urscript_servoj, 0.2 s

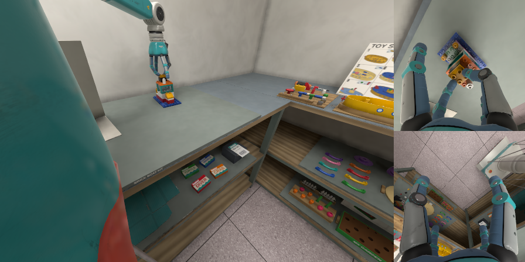R joints 72 73 -47 99 -83 107 133, 456 -360 299, 0 0 -100, 1 100 0, 126, tips 0 -73 123, 72 0 123, 0 72 123, -72 0 123. L joints 62 85 -79 50 -72 77 -30, 421 709 147, 1 2 -100, 100 -10 1, 19, tips 0 16 123, 77 0 122, 0 -16 122, -76 0 122. Torso joints 464. Base. Head 52 34. Camera 131 69 276, 51 65 -57, 78 -62 0
servoj([1.2582, 1.2698, -0.8181, 1.7195, -1.4538, 1.8731, 2.3279]) # right
rq_move(0) # right
set_thumb([0.000, -0.073, 0.123]) # right
set_index([0.072, 0.000, 0.123]) # right
set_middle([0.000, 0.072, 0.123]) # right
set_ring([-0.072, 0.000, 0.123]) # right
servoj([1.0868, 1.4916, -1.3822, 0.8678, -1.2513, 1.3362, -0.5187]) # left
rq_move(217) # left
set_thumb([0.000, 0.016, 0.123]) # left
set_index([0.077, 0.000, 0.122]) # left
set_middle([0.000, -0.016, 0.122]) # left
set_ring([-0.076, 0.000, 0.122]) # left
set_torso([0.464])
set_base([0.000, 0.000, 0.0000])
set_head([0.9007, 0.6019])

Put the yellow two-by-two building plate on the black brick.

servoj([1.2593, 1.2687, -0.8184, 1.7187, -1.4540, 1.8741, 2.3284]) # right
servoj([1.0812, 1.4847, -1.3831, 0.8611, -1.2495, 1.3321, -0.5213]) # left
rq_move(247) # left
set_thumb([0.000, 0.008, 0.119]) # left
set_index([0.077, 0.000, 0.121]) # left
set_middle([0.000, -0.005, 0.117]) # left
set_base([0.000, 0.000, -0.0003])
set_head([0.8990, 0.6021])
